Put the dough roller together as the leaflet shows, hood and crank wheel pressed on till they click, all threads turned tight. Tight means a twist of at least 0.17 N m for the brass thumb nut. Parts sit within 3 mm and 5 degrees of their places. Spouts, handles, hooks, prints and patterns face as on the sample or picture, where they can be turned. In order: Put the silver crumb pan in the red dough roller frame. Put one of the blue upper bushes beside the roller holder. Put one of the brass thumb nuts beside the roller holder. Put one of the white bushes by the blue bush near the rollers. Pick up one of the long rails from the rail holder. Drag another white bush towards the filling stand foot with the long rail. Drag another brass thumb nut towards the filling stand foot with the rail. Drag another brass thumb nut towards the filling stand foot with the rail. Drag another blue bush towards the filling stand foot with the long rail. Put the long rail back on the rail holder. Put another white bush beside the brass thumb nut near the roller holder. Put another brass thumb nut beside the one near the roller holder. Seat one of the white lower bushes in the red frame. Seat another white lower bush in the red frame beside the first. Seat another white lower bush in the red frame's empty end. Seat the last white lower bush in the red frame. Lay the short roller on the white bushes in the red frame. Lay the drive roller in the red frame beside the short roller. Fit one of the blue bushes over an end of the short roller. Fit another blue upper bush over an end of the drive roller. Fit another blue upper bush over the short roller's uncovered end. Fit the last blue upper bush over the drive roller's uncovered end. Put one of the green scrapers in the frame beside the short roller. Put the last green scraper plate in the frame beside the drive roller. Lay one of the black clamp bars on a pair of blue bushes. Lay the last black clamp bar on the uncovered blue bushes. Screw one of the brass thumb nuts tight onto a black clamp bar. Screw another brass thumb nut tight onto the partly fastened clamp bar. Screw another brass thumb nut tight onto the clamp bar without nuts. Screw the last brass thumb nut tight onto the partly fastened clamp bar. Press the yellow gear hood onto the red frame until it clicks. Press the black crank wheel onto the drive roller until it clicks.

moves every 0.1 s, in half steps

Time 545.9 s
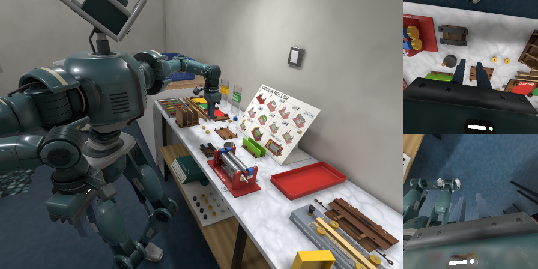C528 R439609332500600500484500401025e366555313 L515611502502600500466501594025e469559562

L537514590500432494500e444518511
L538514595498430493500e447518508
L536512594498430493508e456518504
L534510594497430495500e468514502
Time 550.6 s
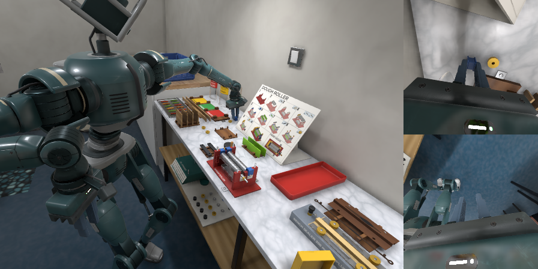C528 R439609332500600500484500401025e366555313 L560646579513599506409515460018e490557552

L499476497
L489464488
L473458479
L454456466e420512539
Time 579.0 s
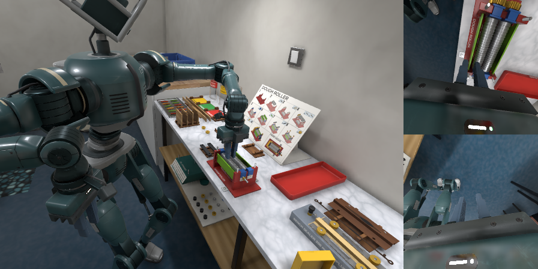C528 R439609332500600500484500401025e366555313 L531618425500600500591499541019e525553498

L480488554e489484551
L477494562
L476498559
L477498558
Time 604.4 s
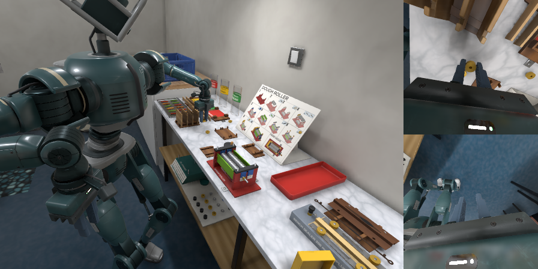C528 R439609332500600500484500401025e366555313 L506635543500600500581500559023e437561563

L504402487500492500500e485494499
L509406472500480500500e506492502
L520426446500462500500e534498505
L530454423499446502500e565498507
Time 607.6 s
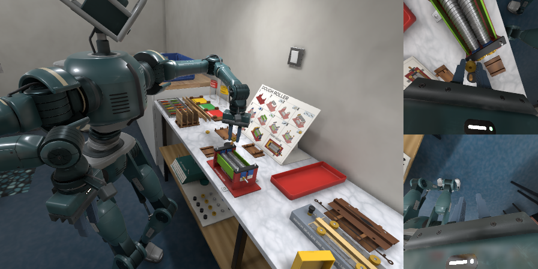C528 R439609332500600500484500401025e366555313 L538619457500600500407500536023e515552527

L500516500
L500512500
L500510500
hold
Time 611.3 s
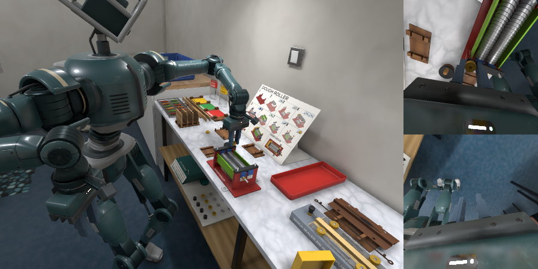C528 R439609332500600500484500401025e366556313 L539624457500600500415500447030e515552526

hold
hold
L500502500500494500500
L500500500500472500500
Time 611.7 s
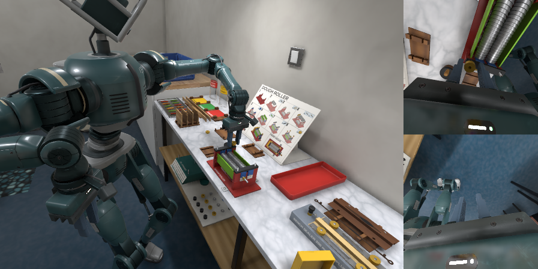C528 R439609332500600500484500401025e366555313 L539624457500600501416500446033e516551525

L500500500500444500500
L500500500498416499500
L500498500498396499500
L500498500499386502500
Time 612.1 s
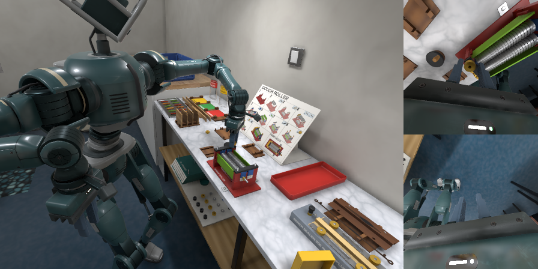C528 R439609332500600500484500401025e367555313 L539624457500600500464500407033e516551526

L500500500499384502500
L500500500500384500500
L499500502500384500500e501500498
L499500502500384500500
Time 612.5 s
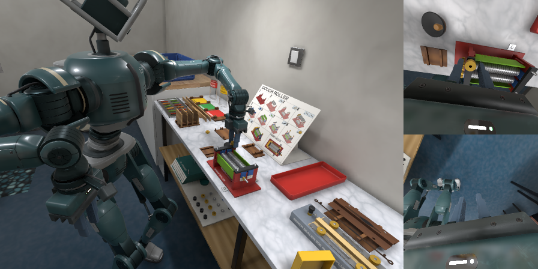C528 R439609332500600500484500401025e366555313 L539624457500600500546500411033e516552526

L500500500500384500500
L500500500500384500500e501500498
L500498500500384500500
L500498500498384499500
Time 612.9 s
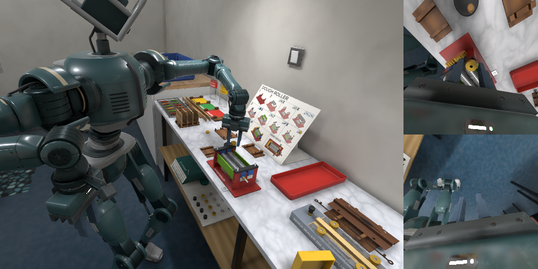C528 R439609332500600500484500401025e366555313 L539624457500600501597500474033e516552526

L500500500498384499500e500500500
Re500504500 L502500501500384500500
L502500501500384500500e501500496
L500500500500384500500
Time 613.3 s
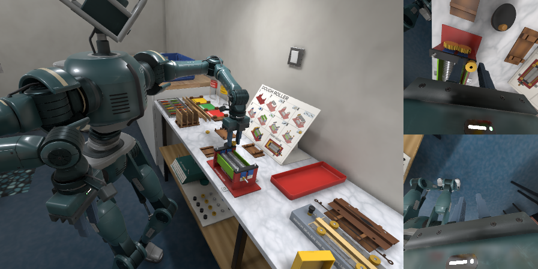C528 R439609332500600500484500401025e366555313 L539624457500600501583499555033e515553526

L500498500498384499500
L498500499500384500500e500498500
L500500500499384502500
L500498500500384500500
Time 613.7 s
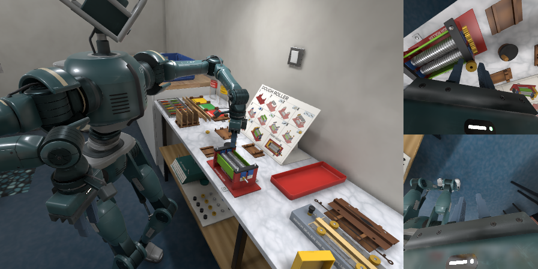C528 R439609332500600500484500401025e366555313 L539624457500600500515500599033e515552526

L500500500500384500500
L500500500500384500500e500496500
L500500500500384500500
L500498500500384500500
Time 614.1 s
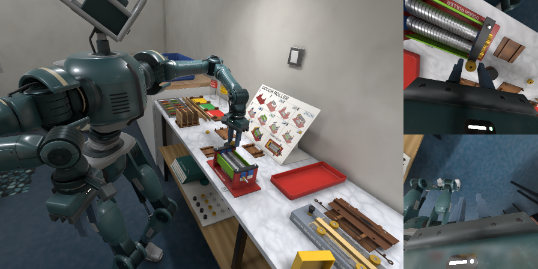C528 R439609332500600500484500401025e366555313 L539623457500600501436500577033e515552526

L500500500500388500500
L500500500500402500500
L500500500500424500466e501498498
L500500500500458500500
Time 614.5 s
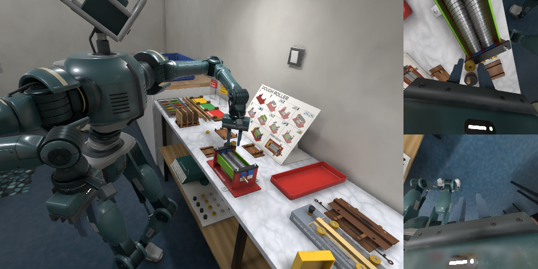C528 R439609332500600500484500401025e366555313 L539623457500600501403500524028e515553526

L500500500498484499500
hold
hold
hold
L499500502500528500500
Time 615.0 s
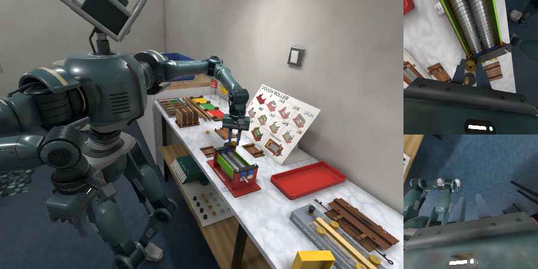C528 R439609332500600500484500401025e366555313 L539623457500600500402500521023e515553527

L499500502500560500500
L499500502502588501500
L499500502502606501500e501494498
L499500502500614500500
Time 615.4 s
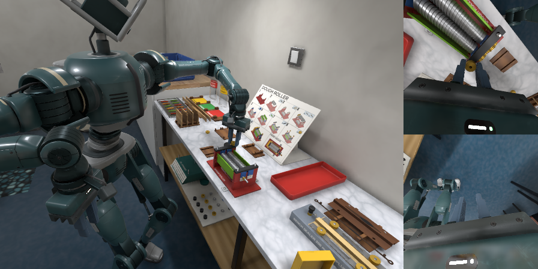C528 R439609332500600500484500401025e366555313 L539623457500600500429500571023e515553526

L499500502500616500500
L500500500501616498500
L502500501501614498500e501498496
L502500501500614500500
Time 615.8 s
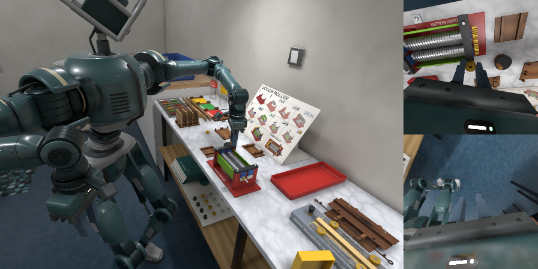C528 R439609333500600500484500401025e366555313 L539623457500600500505500600023e515553527

L502500501500616500500
L502500501501616498500e501498496
L503500499501618498500
L503500499501616498500
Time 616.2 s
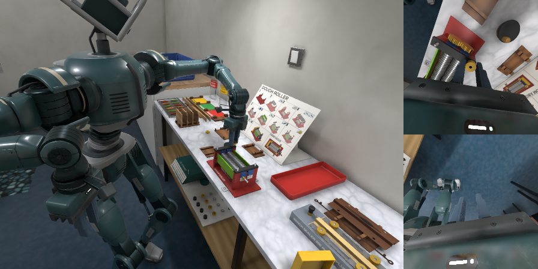C528 R439609332500600500484500401025e366555313 L539623457500600500578500563023e515552527

L503500499501616498500e501496498
L501500498501616498500
L501500496501616498500
L501500496500616500500
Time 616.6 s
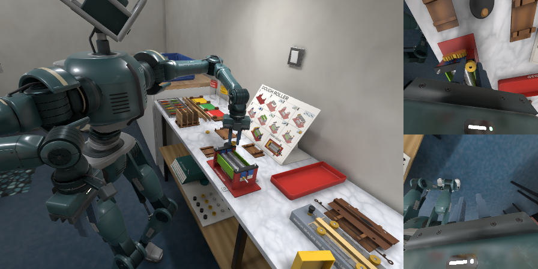C528 R439609333500600500484500401025e366555313 L539623457500600501599500484023e515552526

L501500496500616500500e500494500
L499500496498616499500
L499500496500616500500
L499500496500616500500
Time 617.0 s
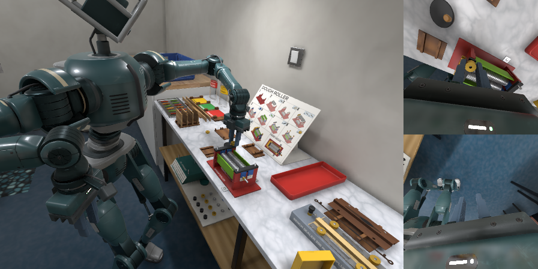C528 R439609333500600500484500401025e366556313 L539623457500600501555501416023e515552526

L499500496498618499500
L499500497500616500500e499494502
L497500497500616500500
L497500497500616500500
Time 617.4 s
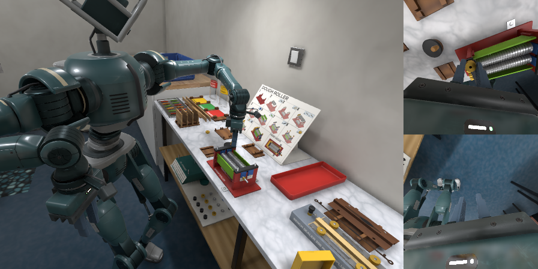C528 R439609332500600500484500401025e366555313 L539623457500600501474501403023e516552526

L497500497500614500500
L496500499500598500500
L498500499500576500510e501498498
L498500499500542500500
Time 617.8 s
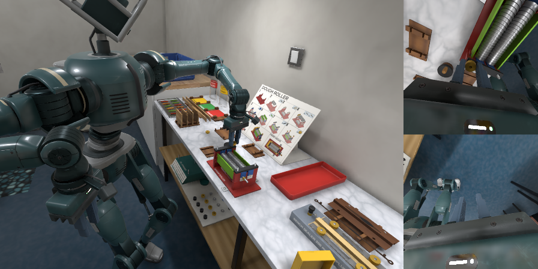C528 R439609332500600500484500401025e366555313 L539624457500600500417500444030e516552526

L500500500500516500500
hold
L500500500500494500500
L500500500500472500500
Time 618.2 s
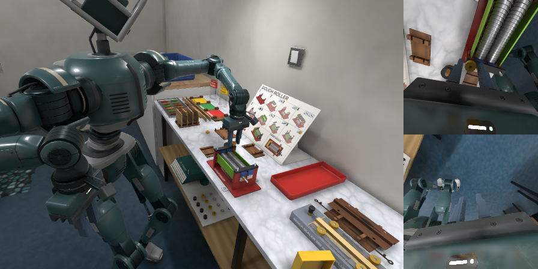C528 R439609332500600500484500401025e366555313 L539624457500600500414500448033e516552526

L500500500500444500500
L500500500500416500500
L500500500500396500500e501498498
L500500500500388500500
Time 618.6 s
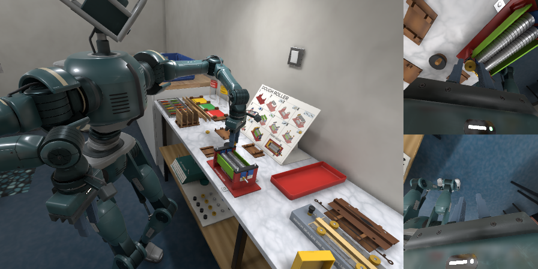C528 R439609332500600500484500401025e366555313 L539624457500600501455501411033e516552526

L500500500500386500500
L500500500500386500500e500500500
L500500500498386499500
L500500500498386499500
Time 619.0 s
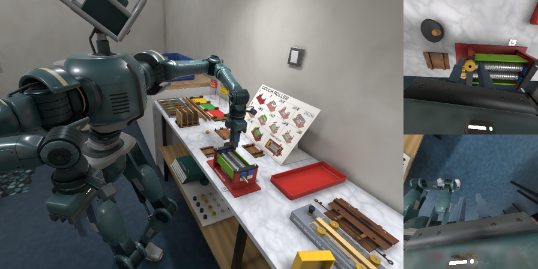C528 R439609332500600500484500401025e366555313 L539623457500600500534500406033e516552526

L499500502500386500500e501500498
L500500500500384500500
L500500500500386500500
L500500500500386500500e501500498
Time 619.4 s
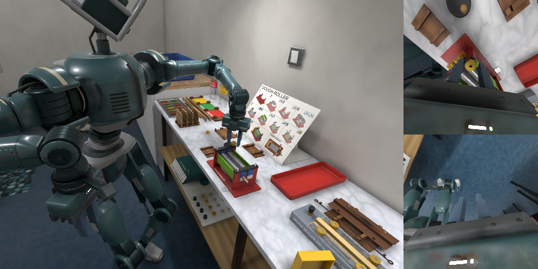C528 R439609332500600500484500401025e366555313 L539624457500600501592500462033e515553526

L500500500498386499500
L500500500498386499500
L500500500500386500500e500498500
L500500500499386502500
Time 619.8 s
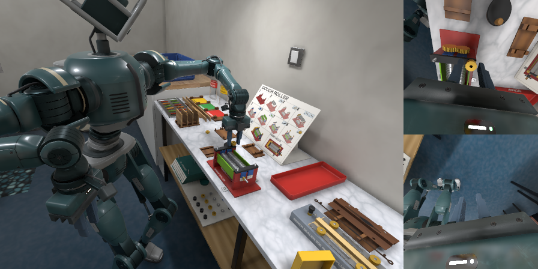C528 R439609333500600500484500401025e366555313 L539624457500600500591500542033e515552526

L500500500500386500500
L500500500500384500500
L500500500500386500500e501498498
L500500500500386500500
